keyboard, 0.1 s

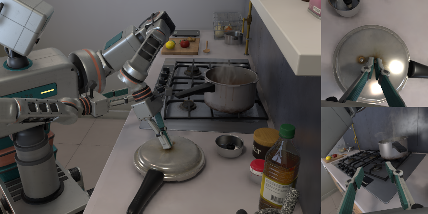R -140 542 1199, 77 7 63, 64 0 -77, 60. L 4 628 977, 40 90 -18, -38 -1 -92, 6. Camera 1605, -1 45 89, 100 3 0

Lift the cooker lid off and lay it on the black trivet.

L> f1 z17
